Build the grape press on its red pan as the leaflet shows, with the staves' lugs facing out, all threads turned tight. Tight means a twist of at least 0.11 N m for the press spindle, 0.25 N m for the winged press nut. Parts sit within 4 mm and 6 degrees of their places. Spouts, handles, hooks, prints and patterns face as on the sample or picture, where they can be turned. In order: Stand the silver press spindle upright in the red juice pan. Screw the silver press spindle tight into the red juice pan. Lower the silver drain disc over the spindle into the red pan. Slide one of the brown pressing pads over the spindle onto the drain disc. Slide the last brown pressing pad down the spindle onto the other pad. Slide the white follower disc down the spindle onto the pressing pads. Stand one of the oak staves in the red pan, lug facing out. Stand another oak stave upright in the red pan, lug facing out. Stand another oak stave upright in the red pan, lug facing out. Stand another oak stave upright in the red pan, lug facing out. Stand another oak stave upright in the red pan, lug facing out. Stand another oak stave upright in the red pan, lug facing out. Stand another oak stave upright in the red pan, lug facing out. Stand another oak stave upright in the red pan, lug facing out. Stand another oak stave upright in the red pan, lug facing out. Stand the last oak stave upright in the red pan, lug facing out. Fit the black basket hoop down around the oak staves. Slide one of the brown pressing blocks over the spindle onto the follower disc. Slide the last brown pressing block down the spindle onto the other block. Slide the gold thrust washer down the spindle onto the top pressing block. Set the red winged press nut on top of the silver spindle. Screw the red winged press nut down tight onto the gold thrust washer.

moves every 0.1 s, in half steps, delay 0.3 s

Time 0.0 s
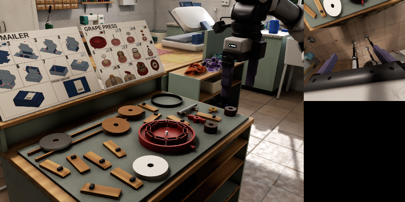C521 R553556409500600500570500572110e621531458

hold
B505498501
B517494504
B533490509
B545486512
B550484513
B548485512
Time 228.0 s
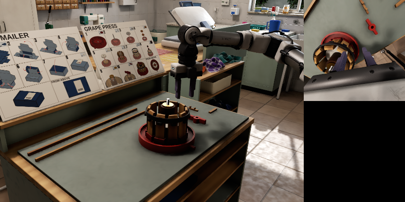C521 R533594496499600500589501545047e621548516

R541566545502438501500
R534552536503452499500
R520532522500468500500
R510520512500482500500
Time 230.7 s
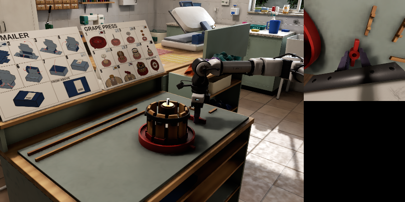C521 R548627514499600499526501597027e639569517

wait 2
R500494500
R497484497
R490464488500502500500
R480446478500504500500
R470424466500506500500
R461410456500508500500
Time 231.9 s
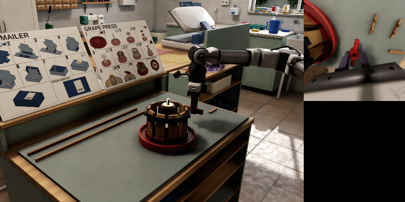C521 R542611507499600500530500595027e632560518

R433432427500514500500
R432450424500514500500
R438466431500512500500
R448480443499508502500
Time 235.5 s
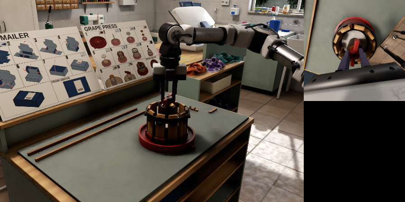C521 R514590476499600500600501496027e599539508

R502500501500500500540
R500502500501500498540
R500500500500500500540
R500500500
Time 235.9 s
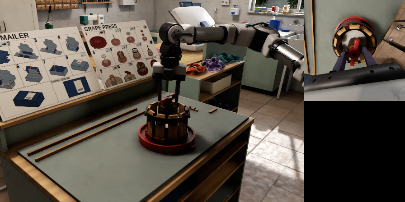C521 R514590476499600500599501484055e600538508

hold
R503500503
R516500514500498500500
R533500527
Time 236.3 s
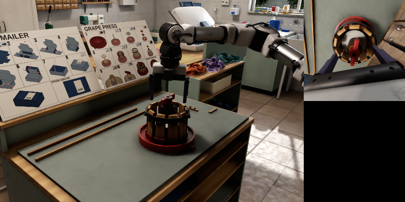C521 R515590476499600500599501484110e600538508

R550500531500498500500
R562500529500496500500
R571502515
R573502499500496500500
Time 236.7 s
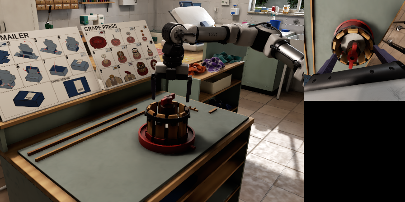C521 R518590479499600500599501485110e604538509

R563500474500496500500
R548500451501496498500
R521498437499496497500
R494500434499494497500
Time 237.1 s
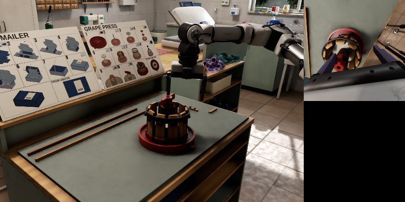C521 R532590483498600500599502487110e618539513

R465500445
R443500462500494500500
R432500494
R435500521500496500500
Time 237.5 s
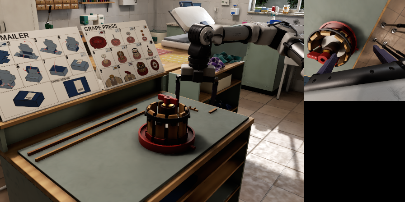C521 R537590471499600500600501490110e618537513

R451502548500496500500
R472502564499494502500
R504502572499496502500
R531500567500496500500
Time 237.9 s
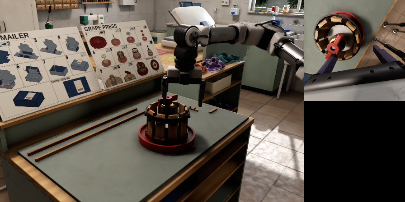C521 R525590469500600500600500493110e606537510

R554500545502496501500
R566500518502496501500
R564500487500496500500
R554500462500496500500
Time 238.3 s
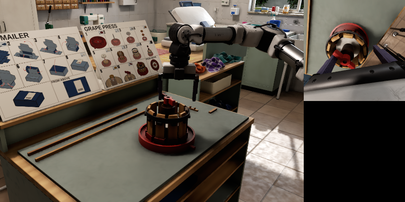C521 R524590482499600499600501497110e610539512

R532500441500496500500
R505500434500496500500
R473500439499494497500
R451500454
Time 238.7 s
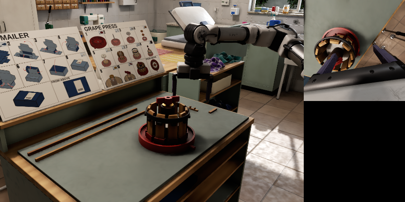C521 R537591481499600500600501500110e622539514

R435500480500496500500
R433500510499494502500
R443500539499494502500
R462502558500496500500
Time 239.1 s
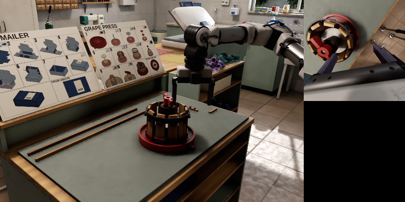C521 R533590469500600500600500503110e613537512

R492502569500496500500
R520502569500496500500
R547500553502496501500
R563500531502496501500
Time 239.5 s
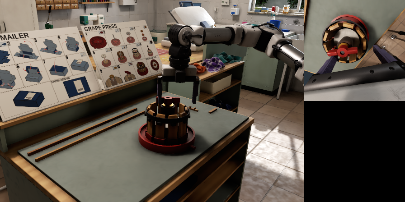C521 R521590475499600500600501507110e605539510

R566500499500496500500
R562500471500496500500
R540500449500496500500
R515500435500496500500
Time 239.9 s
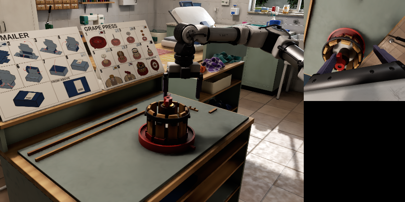C521 R529591486499600500599501510110e616540513

R483500434500496500500
R460500447498494499500
R440500472
R432500499500496500500
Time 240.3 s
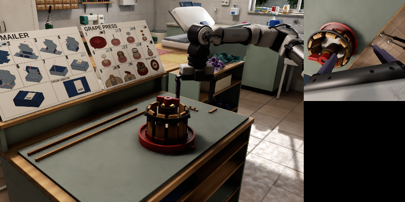C521 R538591477499600500599501513110e621540514

R437500528500494500500
R452502551
R480502567500496500500
R508502571502496501500
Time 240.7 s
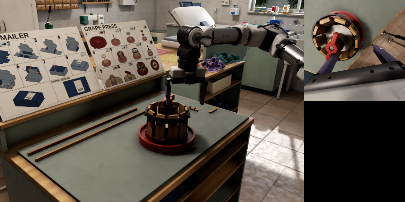C521 R527591471499600500599501516109e609539511

R538500561502496501500
R558500540499496502500
R566500511500496500500
R566500483500496500500
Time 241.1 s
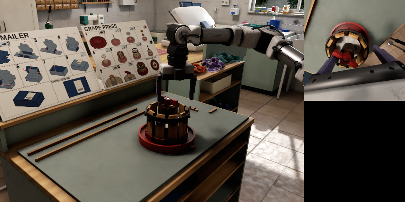C521 R522591483500600500598500520110e608541511

R548500456500496500500
R526500439500496500500
R494500434501494498500
R469500440
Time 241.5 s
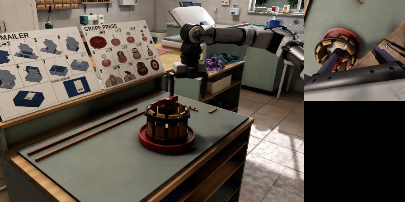C521 R534591487499600500597501522110e621541514

R446500461498494499500
R433500484
R437500509499496502500
R450500526500496500500
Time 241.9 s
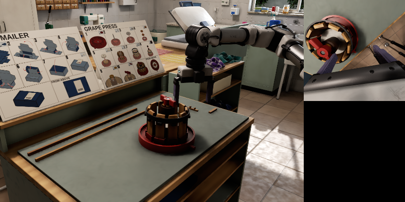C521 R535591474499600500597501525110e617540513

R469502531
R482502527500496500500
R486500516501486503500
R483500505501472503460
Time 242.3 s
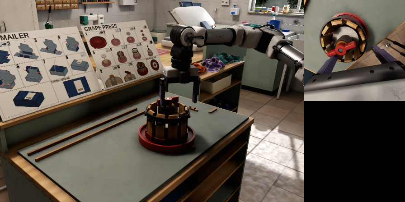C521 R523591475500600500596500528110e606540511

R478500496500458500460
R475500493500450500460
R480500491500448500500
R488500491500454500460
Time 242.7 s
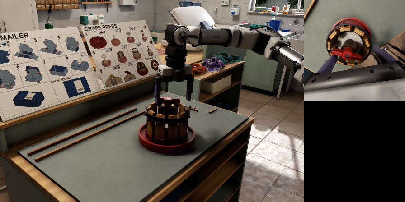C521 R519591478499600500592501539110e604542510

R495500496500472500460
R498500499502490501460
R500500500502498501460
R500500500500500500460
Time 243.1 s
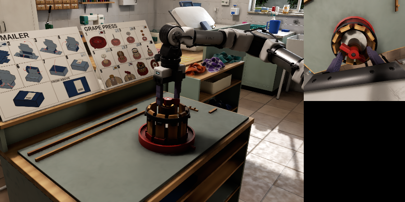C521 R515591476499600499573501569070e599544509

R500500500500500500460
R500500500500500500460
R500500500500500500470
hold
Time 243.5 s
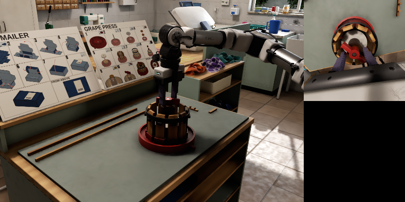C521 R515591476499600500569501572044e599544509

hold
hold
hold
R500500500500544500500
